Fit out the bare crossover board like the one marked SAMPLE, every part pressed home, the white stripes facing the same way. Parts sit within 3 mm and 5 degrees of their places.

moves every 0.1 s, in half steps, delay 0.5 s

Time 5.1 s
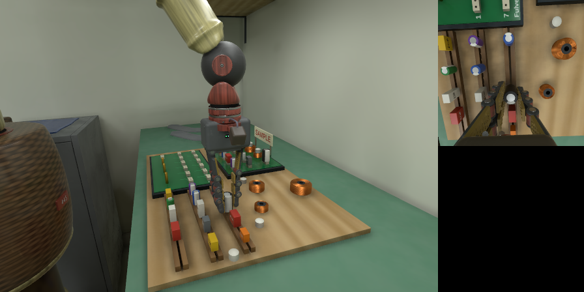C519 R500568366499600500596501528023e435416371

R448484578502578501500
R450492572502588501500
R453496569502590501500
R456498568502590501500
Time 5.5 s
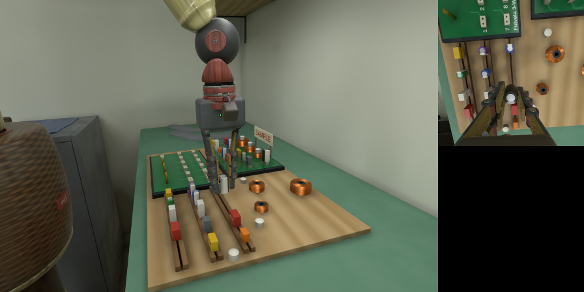C519 R498558371500600500598500522023e429409374

R456498566502590501500
R454498565502590501500
R454496565502590501500
R454496567502590501500
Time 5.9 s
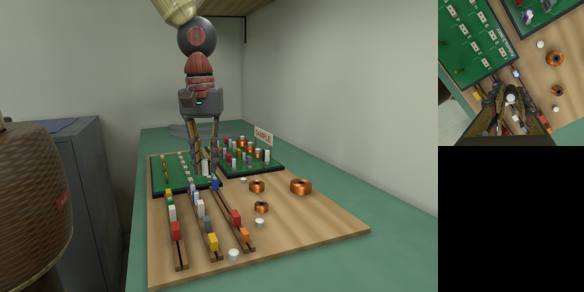C519 R489555384500600500598500480023e422403382

R456496566502590501500
R456496566502590501500
R454498565502590501500
R454498565504590501500
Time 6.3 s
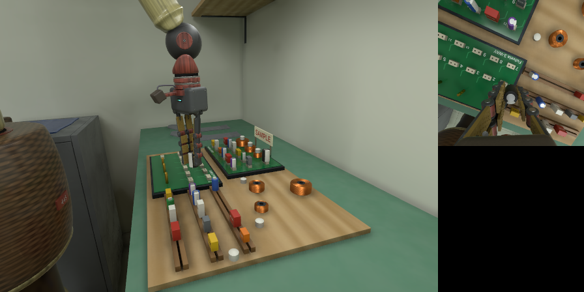C519 R479555400500600499561499421023e418401390

R454498565504592501500
R454496565502592501500
R454496567502590501500
R453496571502590501500
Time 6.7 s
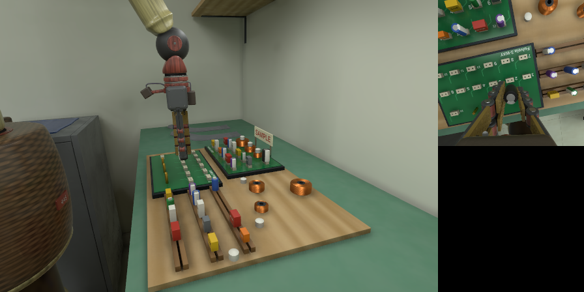C519 R470555413500600499504499400023e413399397

R449498576502586501500
R446502579502570501500
R447506576504548501500
R459510556504526501500
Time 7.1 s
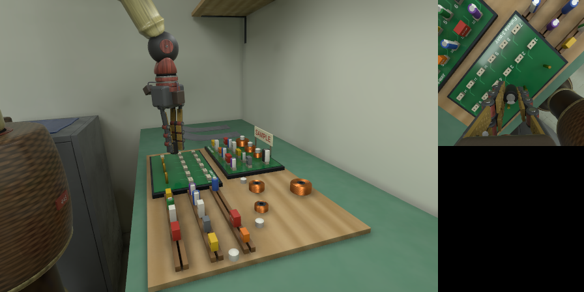C519 R461555427500600499444499417023e409398404

R475512532
R490510512
R497506501
hold
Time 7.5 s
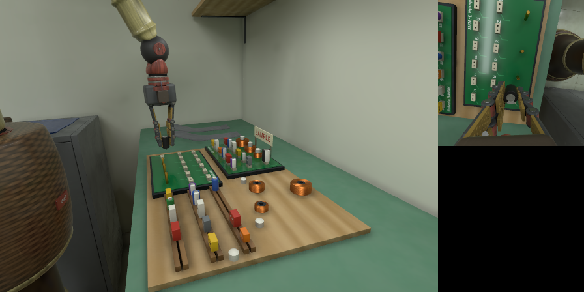C519 R451556443500600499408500461023e404398412

R499498497
hold
hold
hold
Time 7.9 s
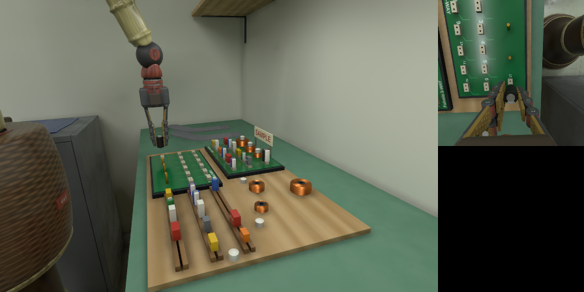C519 R445558451499600500404500472023e402400417

hold
R499496496
R499496496500502500500
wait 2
R499510496499500497500
R500522492
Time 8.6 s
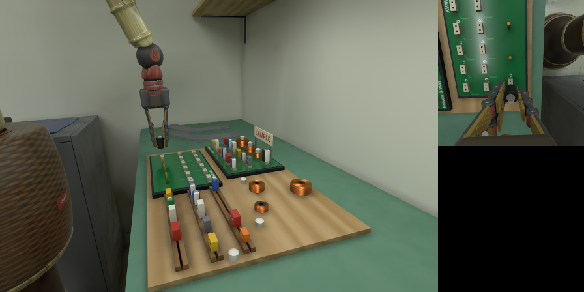C519 R445559451499600501404500472023e403400417

R499526491
R501516496
R499510497
R498508499
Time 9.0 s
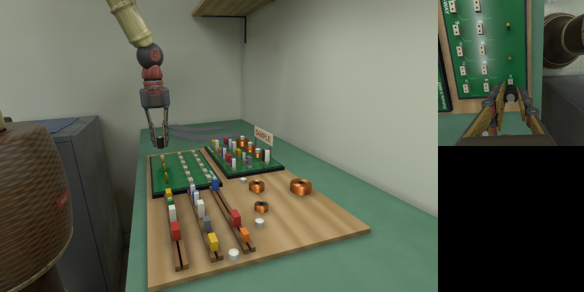C519 R445559451499600500404499472023e403400417

R496508499
R499510497
R499510497
R497512495
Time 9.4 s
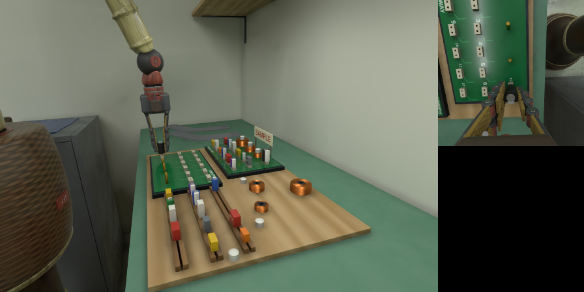C519 R446564450500600500404500472023e405403419

R497520497
R495526494
hold
hold
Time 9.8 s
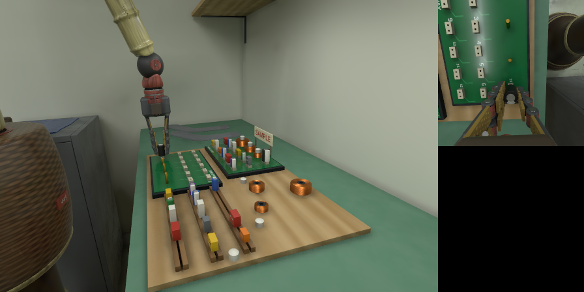C519 R446566450500600500404500472023e406404420

R497512495500500500515
R497500497
R497498497
hold
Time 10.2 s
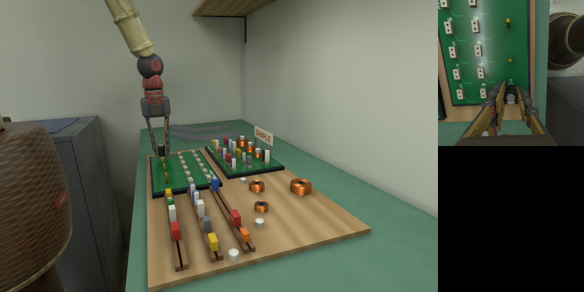C519 R446566450500600500404500472023e407405420

hold
hold
hold
R499494497
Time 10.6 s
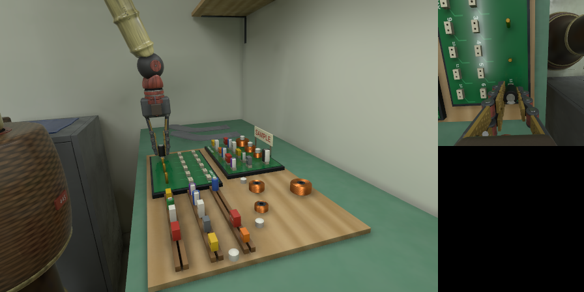C519 R446566450500600500404500472023e407405420

R499484497
R499470497
R499456497
R502448494500500500492
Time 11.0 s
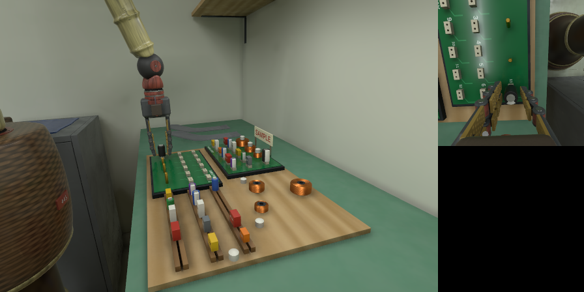C519 R446567450500600500404500472038e406405420

R510454476
R519466452
R530482424
R541488404
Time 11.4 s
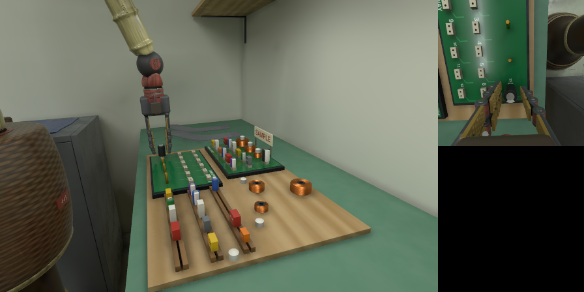C519 R446564450500600500404500472038e405403419

R544492392
R545494390
R544496392
R543498390
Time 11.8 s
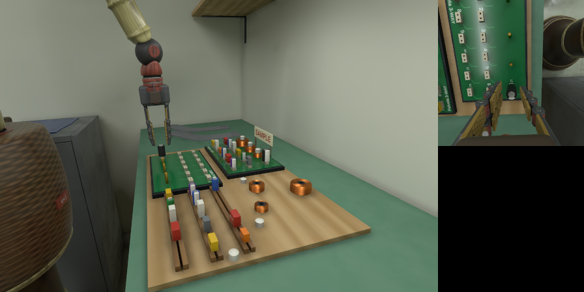C519 R447556446500600500404500472034e402398413

R545498390
R545498390
R545498390
R545498390
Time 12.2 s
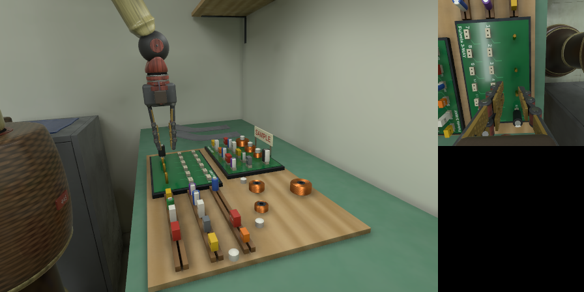C519 R456554426500600501404500473030e405396402

R545498390
R547496391
R547496389
R545498390497500501500
